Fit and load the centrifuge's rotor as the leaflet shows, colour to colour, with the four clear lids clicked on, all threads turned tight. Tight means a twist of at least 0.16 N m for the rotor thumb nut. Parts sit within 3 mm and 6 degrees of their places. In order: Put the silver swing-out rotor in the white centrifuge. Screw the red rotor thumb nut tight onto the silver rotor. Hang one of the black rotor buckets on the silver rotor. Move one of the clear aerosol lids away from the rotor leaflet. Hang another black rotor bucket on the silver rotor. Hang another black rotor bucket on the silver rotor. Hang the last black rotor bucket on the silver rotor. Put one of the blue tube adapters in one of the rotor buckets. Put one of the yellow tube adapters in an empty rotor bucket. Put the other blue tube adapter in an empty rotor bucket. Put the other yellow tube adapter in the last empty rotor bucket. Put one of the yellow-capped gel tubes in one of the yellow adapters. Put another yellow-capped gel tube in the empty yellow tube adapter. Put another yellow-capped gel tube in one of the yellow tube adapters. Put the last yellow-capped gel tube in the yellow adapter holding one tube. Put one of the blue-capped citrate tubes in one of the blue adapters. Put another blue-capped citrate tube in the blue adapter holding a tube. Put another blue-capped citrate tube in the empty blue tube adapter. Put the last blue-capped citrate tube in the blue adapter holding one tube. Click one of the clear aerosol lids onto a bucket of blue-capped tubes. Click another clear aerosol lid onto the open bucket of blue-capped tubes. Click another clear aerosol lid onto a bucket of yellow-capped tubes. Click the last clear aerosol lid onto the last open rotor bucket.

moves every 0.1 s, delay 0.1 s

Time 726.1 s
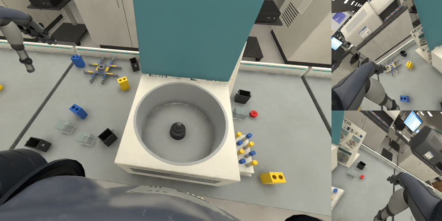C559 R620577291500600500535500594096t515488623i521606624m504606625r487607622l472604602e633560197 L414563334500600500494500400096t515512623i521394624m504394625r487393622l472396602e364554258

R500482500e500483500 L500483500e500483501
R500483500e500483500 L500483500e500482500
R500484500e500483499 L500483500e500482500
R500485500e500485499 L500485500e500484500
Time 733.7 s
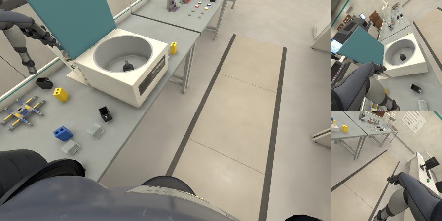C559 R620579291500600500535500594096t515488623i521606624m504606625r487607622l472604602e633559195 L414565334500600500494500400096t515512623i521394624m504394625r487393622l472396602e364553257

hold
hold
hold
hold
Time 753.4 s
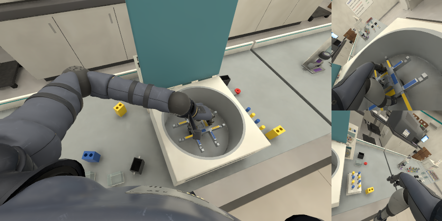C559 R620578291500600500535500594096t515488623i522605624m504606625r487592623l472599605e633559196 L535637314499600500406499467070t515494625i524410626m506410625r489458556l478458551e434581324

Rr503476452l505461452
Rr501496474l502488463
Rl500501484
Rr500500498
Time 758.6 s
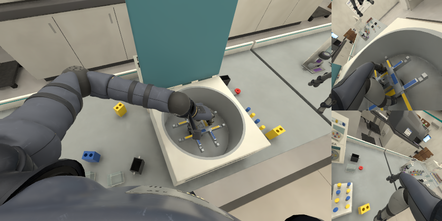C559 R628595321500600500534500594096t515488623i524605624m506606625r490540566l478539560e638553220 L535637314499600500406499467070t515494625i524410626m506410625r489458556l478458551e434581324

R495505512t500503501i500494501m500497500 Lt503465494i498517499m500519497
R491511525500498500500t500511501i500485501m500488500 L500499500t501486500i499507501m500507500
R487517536500497500500t500512501i500486500m500488500 L500498501t500501500i500499500m500499500
R485521541t500512500i500489500m500488500 L499495500t499502500i501498500m500498500
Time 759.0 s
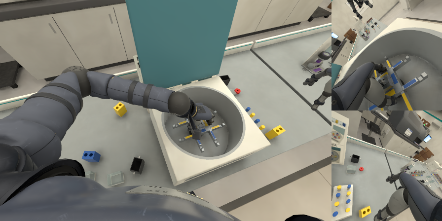C559 R626597327500600500533500594093t515492624i524597626m506602625r490540566l478539560e638556226 L535637314499600500406499467071t516495625i523409626m506410625r489458556l478458551e434581324

R484524543t500511500i500489500m500488500 L499487500t499502500i500497500m500497500
R483526543500502499500t500512500i500494500m500488500 L499478499t500503500i500496500m500496500
R483528542500504499500t500506500i500495500m500495500 L500468499t500507500i500494500m500494500r500502503l500501501
R484530541501504499500t500504500m500496500 L500460500i500497500m500497500r500502506l501502505
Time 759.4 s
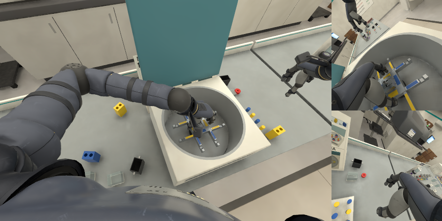C559 R619607345500600499533501594061t515508624i524583625m506585625r490540566l478539560e635566245 L535632314500600500406500466078t515498625i524405626m506406626r489458556l478458551e434579325

R486530541501503500500t500504500i500497500 L499452500t500503500i500500499r501502506l500501504e502470509
R487530541501502500500t501516498i499492499m500492498r500500497l501501498 L498448500r500500503l500501503
R487530541t500504500i500498500m500497500r500500499l501500500 L493448500r500500502l500500502
R487531541501499499500t500497500i500503500m500501500r500500501 L485450501499498500500r500500502
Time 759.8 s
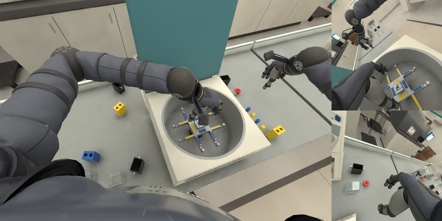C559 R613621363500600499537501593048t515516624i524578625m506580625r490540566l478539559e626574263 L535611314500600500406500466086t515504625i524404625m506403626r490460562l478460555e434567329

R488533540 L473457502499496500500r500500502l501500502
R489535536501499499500 L462466504500495500500r500500502
R492538525501499500500 L454474505500494500500r500500502l500500502e455482488
R496538513e478512514 L451478506500493500500l500500502e451484483
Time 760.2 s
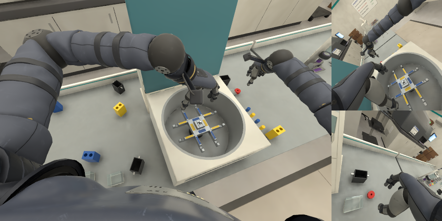C559 R607635380500600499536501593052t515514624i524581625m506581625r490540566l479539559e612580278 L524593315500600500408500462086t515504625i524403625m506403626r490460564l479460558e424556328

R500532505 L451480507500491501500
R502522501 L451481508500489501500
R502514499 L452482510499488501500
R501505500 L452480512500487500500
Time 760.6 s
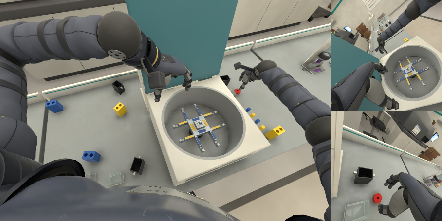C559 R606650384500600500535500594053t515513624i524581625m506581625r490540566l479539560e604585282 L502584319500600500414500450086t515504625i524403625m506403626r490460566l478461559e403551319

R500501500 L452480513500486500500
L452481513500485501500
L452482514500484501500
L451484513500484500500
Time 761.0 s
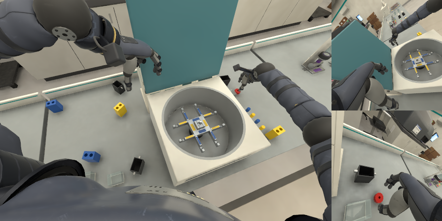C559 R606651384500600500535500594053t515513624i524581625m506581625r490540566l479539560e604586282 L481575324500600500426500432086t515504625i524403625m506403626r490460566l478461559e385548304

L450487512500484500500
L449491512500483501500
L448496510500483501500
L448501508500483500500
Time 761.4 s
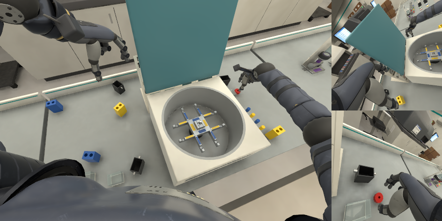C559 R607651384500600500535500594053t515513624i524581625m506581625r490540566l479539560e604586282 L459570330500600500445500416086t515504625i524403625m506403626r490460566l478461559e373547286

L448505506500482500500
L448509505500482501500
L449514505500483501500e490502457
L451519504500484501500e493504459
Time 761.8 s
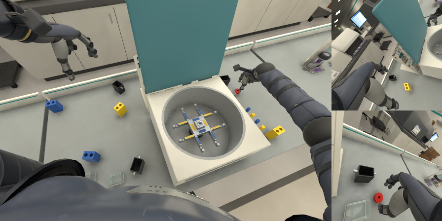C559 R606651384500600500535500594053t515513624i524581625m506581625r490540566l479539560e604586282 L433572333500600500473500404086t515504625i524403625m506403626r490460566l478461559e365548261

L457527503500486500500
L464535502500488500500
L478540501500492501500
L491540501
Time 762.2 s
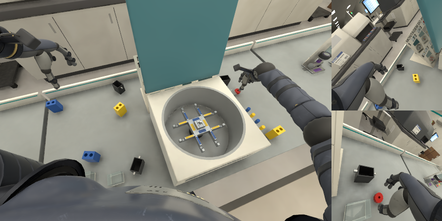C559 R607651384500600500535500594053t515513624i524581625m506581625r490540566l479539560e604586282 L417583334500600500491500400086t515504625i524403625m506403626r490460566l478461560e364548249

L498533501
L500524500
L501512499
hold
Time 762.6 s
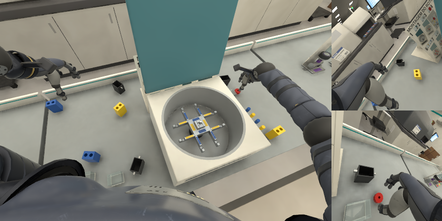C559 R606651384500600500535500594053t515513624i524581625m506581625r490540566l479539560e604586282 L414598334499600500494499400086t515504625i524403625m506403626r490460566l478461560e364547246

L500500500
L500500500
R500503500
R501514500
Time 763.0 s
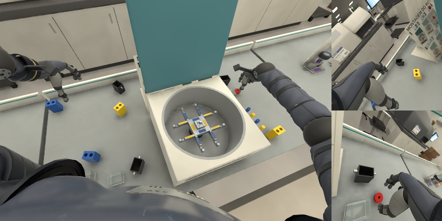C559 R606651384500600500535500594053t515513624i524581625m506581625r490540566l479539560e604586282 L415599334499600500494500400086t515504625i524403625m506403626r490460566l478461560e364547246

R502526500499499500500
R502527500
R501521500500500499500
R500512500
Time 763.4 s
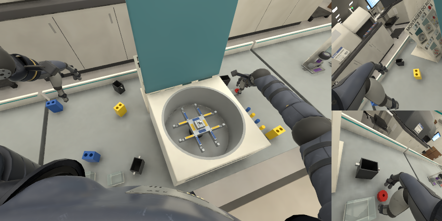C559 R607661384500600499534501594053t515513624i524581625m506581625r490540566l479539560e599588284 L415599334499600500494500400086t515504625i524403625m506403626r490460566l478461560e364547246

hold
R500500500
hold
hold
R500502500t500509500i500492500m500492500
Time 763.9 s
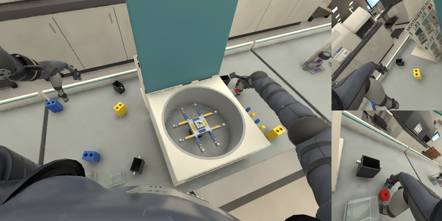C559 R607663384501600500535500594053t515513624i524581625m506581625r490540566l479539560e597589285 L415599334499600500494500400086t515504625i524403625m506403626r490460566l478461560e364547246

R500502500501500501500t500512500i500488500m500488500
Rt500512500i500488500m500489500
R501500499t500510500i500488500m500489500
Rt500501500i500499500m500499500
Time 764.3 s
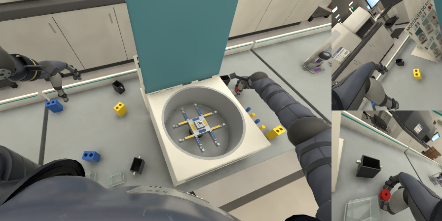C559 R607663384500600500535500594029t515525624i524569625m506569625r490540566l479539560e597590285 L415599334499600500494500400086t515504625i524403625m506403626r490460566l478461560e364547246

Rt500507498i499498499m500497499r500500498l500500499
R500501500t501515495i499496498m500495497r500500497l500500497
Rt501517495i499493498m500492497r500500497l501500497
Rt501518495i499490498m500490497r500500497
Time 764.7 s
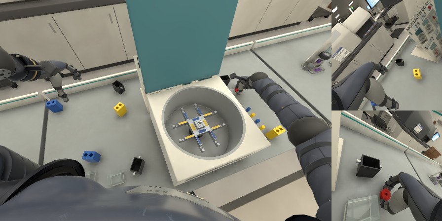C559 R607663384500600500535500594027t515527624i524568625m506568625r490540564l479539558e597590285 L415599334499600500494500400086t515504625i524403625m506403626r490460566l478461560e364547246

Rr500500497l501501497
R500499500t502518495r500500497
R500492500r500500497l500500498
R500482500t502519494m500490496r500500497l500500498
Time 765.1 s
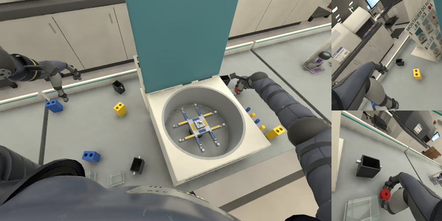C559 R607662384500600500535500594026t515527624i524567625m506568625r490540560l479540554e598589284 L415599334499600500494500400086t515504625i524403625m506403626r490460566l478461560e364547246

R500471499l500500498
R499464498500499500500r500501498l500501498
R495457494500497500500e525484489
R490454488500493500500e528482485
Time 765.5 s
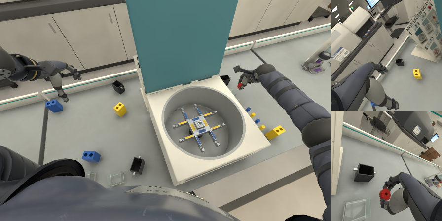C559 R607650384500600501534499594026t515527624i524567625m506567625r491540558l479540552e604587282 L415599334499600500494500400086t515504625i524403625m506403626r490460566l478461560e364547246

R485456480499489500500t502519495i498490497r499501499l500501499
R481459475499487501500
R479462472499485501500
R477463471500484501500r500502499
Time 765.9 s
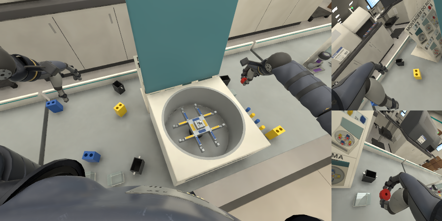C559 R600631375500600501518499598026t515526624i523567625m506567625r490541557l478541551e616580274 L415599334499600500494500400086t515504625i524403625m506403626r490460566l478461560e364547246

R475466470500483500500
R473469469499483500500
R470472469499482501500e513488486
R468475469499482501500e511488488
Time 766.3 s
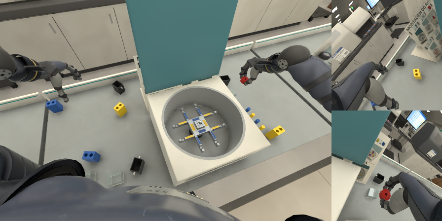C559 R587615360500600501490499599026t515526624i523567625m506567625r490543556l478541551e625574263 L415599334499600500494500400086t515504625i524403625m506403626r490460566l478461560e364547246

R465479468499482501500e509491489
R463482468500482500500
R462486467500483500500
R461488467499483501500
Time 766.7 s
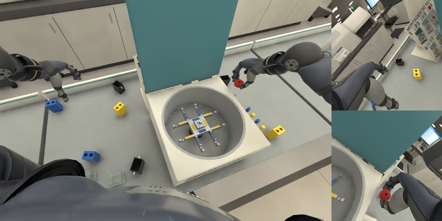C559 R573607347500600501467499594026t515526624i523567625m506567625r490543556l478541551e628571260 L415599334499600500494500400086t515504625i524403625m506403626r490460566l478461560e364547246

R461492468499482501500
R460495468499482501500
R460499467499483500500
R461504467500483500500
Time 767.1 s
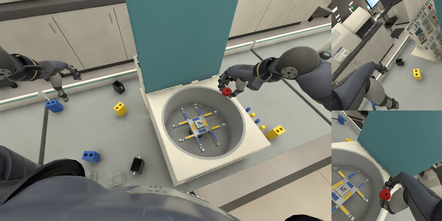C559 R556604333500600500444500583026t515526624i523567625m506567625r490543556l478541551e628571260 L415599334499600500494500400086t515504625i524403625m506403626r490460566l478461560e364547246

R463511467500483501500
R465517468499484501500e496507504
R471521473499486500500e495510504
R477523480500489500500e495513502
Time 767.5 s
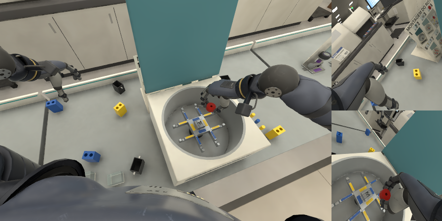C559 R540610319500600500425500566026t515526624i523567625m506567625r490543556l478541551e626574261 L415599334499600500494500400086t515504625i524403625m506403626r490460566l478461560e364547246

R487523488
R496520496500498500500
R500513499
R500505500
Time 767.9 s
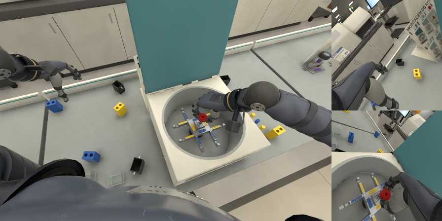C559 R536619314500600500420500560026t515526624i523567625m506567625r490543556l478541551e624579262 L415599334499600500494500400086t515504625i524403625m506403626r490460566l478461560e364547246

hold
R500500500
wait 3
R500501500
R500503500
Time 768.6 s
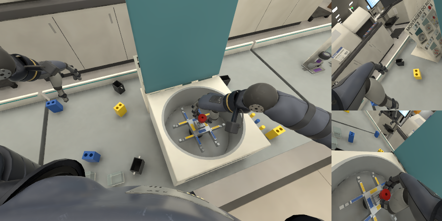C559 R536620314500600500420500560026t515526624i523567625m506567625r490543556l478541551e624580261 L415599334499600500494500400086t515504625i524403625m506403626r490460566l478461560e364547246

R500504500
R501504500500500501500
R501504500
R500504500
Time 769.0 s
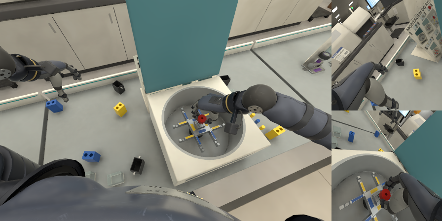C559 R536622314499600500420500560026t515526624i523567625m506567625r490543556l478541551e624580260 L415599334499600500494500400086t515504625i524403625m506403626r490460566l478461560e364547246

R500505500
R500505500
R500505500
R500505500
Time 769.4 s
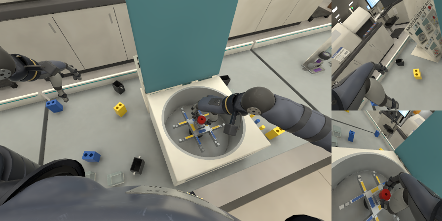C559 R536624315499600500420499560026t515526624i523567625m506567625r490543556l478541551e624581260 L415599334499600500494500400086t515504625i524403625m506403626r490460566l478461560e364547246

R500505500
R500505500
R500505500
R500505500
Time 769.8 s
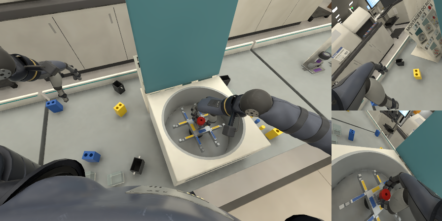C559 R536626315499600500420499560026t516526624i523567625m506567625r490543556l478541551e624582260 L415599334499600500494500400086t515504625i524403625m506403626r490460566l478461560e364547246

hold
hold
R500500500
hold
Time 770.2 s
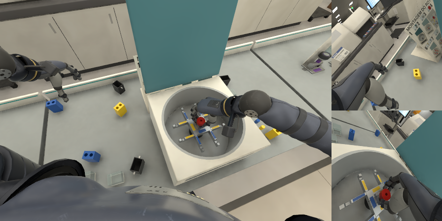C559 R536627315499600500420499560026t516526624i523567625m506567624r490543556l478541551e624583260 L415599334499600500494500400086t515504625i524403625m506403626r490460566l478461560e364547246

hold
hold
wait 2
R500501500500521499500e494515496
R500501500500542499500t501520494i500491498m499491497
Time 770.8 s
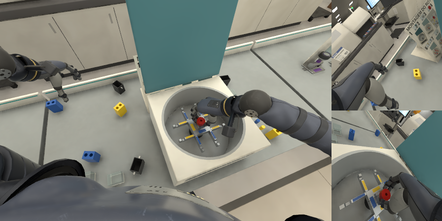C559 R535627314500600500428500569026t515526624i523567625m507567625r490543556l478541551e623585259 L415599334499600500494500400086t515504625i524403625m506403626r490460566l478461560e364547246

R500501500500551500500
R500501500500553500500
R500501501501555500500
R500501501501554499500
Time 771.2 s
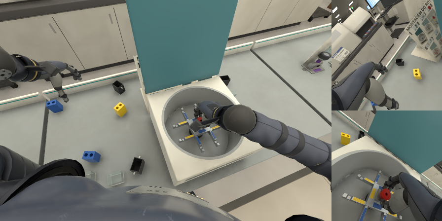C559 R535627315499600500497500600025t514527624i525566625m506567625r490543556l478541551e611599263 L415599334499600500494500400086t515504625i524403625m506403626r490460566l478461560e364547246

R500500500500542499500e458524520
R500501500500527499500e477504520
R498500501500517500500t505519495e496476531
R499500500500515500500e506450543
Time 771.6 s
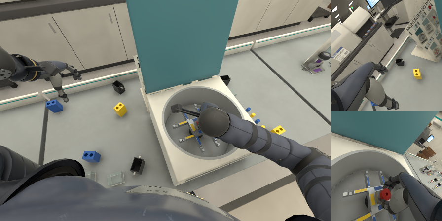C559 R535626315499600501543499590025t513527624i525566625m506567625r490543556l478541551e600601273 L415599334499600500494500400086t515504625i524403625m506403626r490460566l478461560e364547246

R500501500499515499500e503445543
R500501501499516499500e496453535
R500500501499516500500e492460528
R500501500499523500500e484457530
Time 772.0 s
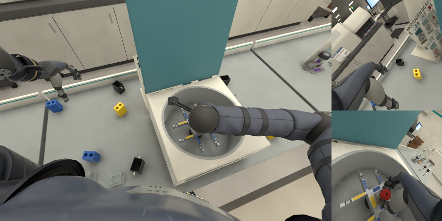C559 R535627315500600501560499580025t514527624i525567625m506567625r490543556l478541551e601584286 L415599334499600500494500400086t515504625i524403625m506403626r490460566l478461560e364547246

R500501500499534500500e473452533
R500500501500537499500t505519494i497490497e471460527
R500500501500524499500e482479514
hold
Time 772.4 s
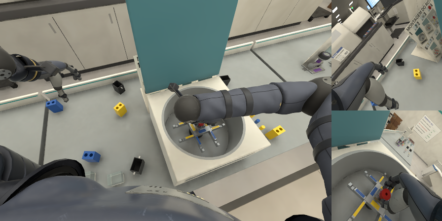C559 R535627315501600501589499546025t515527624i524567625m505567625r490543556l478541551e591566298 L415599334499600500494500400086t515504625i524403625m506403626r490460566l478461560e364547246

hold
hold
R503501502t503514496i499493498m500494498e502495500
R505501503t500504499i500498499m500499499e504491500
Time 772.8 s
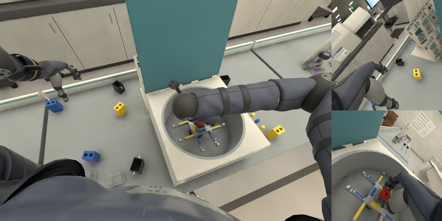C559 R535627315500600501590500543025t516527624i524567625m505566625r490543556l478541551e590565299 L414598334499600500494500400086t515504625i524403625m506403626r490460566l478461560e364547246

R507501503t499500500i500502500m500502500e505493499
R508501505500499500500t500501500m500503501
R506501510500492500500
R503502514500485500500t501505499m500501500
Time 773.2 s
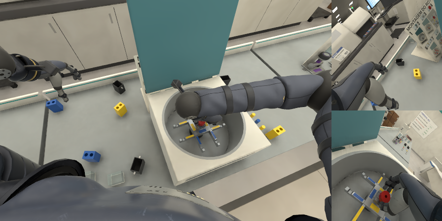C559 R537627316500600500589500545035t514518625i524568625m505568625r490543556l478541551e592562299 L415599334499600500494500400086t515504625i524403625m506403626r490460566l478461560e364547246

R503502516500482499500t502509499
R506502516500480499500t502512499
R510502512500480499500t500514498e518487492
R512501507500480500500t498514498e519485490
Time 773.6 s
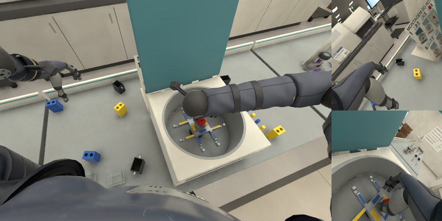C559 R538627322500600500573500568034t519519625i524568625m505568625r490543556l478541551e596558297 L415599334500600500494500400086t515504625i524403625m506403626r490460566l478461560e364547246

R512500501500480500500t496510498
R510500496500480500500t494506498
R506500492500479500500t494501499
R502500490500479500500t494496501
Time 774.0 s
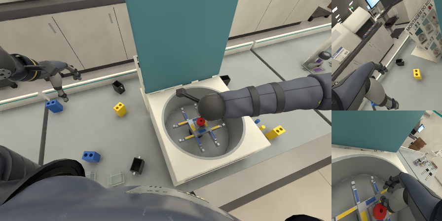C559 R542627323500600500551500586019t517535622i524568625m505568625r490543556l478541551e603553293 L415599334499600500494500400086t515504625i524403625m506403626r490460566l478461560e364547246

R497501488500480500500t495493502e513493490
R493501488500480500500t497490502e509493493
R489502489500480500500t500488503e507496495
R484501491500479500500t502486503e502496498
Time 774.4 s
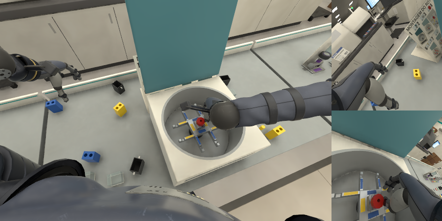C559 R540627319500600500524500597020t510534621i524568625m505568625r490543556l478541551e609549288 L414599334499600500494500400086t515504625i524403625m506403626r490460566l478461560e363547246

R481500495500479501500t506487503e501495499
R479500499500480501500t511490502e498497501
R481500505500480500500t514497501e499495501
R484500509500480500500t514505500e498492501
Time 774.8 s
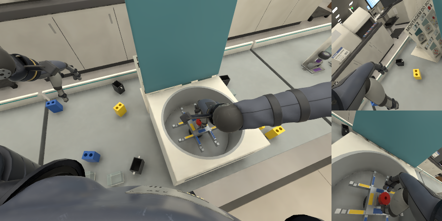C558 R533627318500600500494500600040t509514624i524568625m505568625r490543556l478541551e610548288 L414599334499600500494500400086t515504625i524403625m506403626r490460566l478461560e363547246

R489500512500480501500t510510500e501491498
R495500513501480501500t504513499e505490495
R501500511501481500500t500513499
R504499509500481500500t497512499
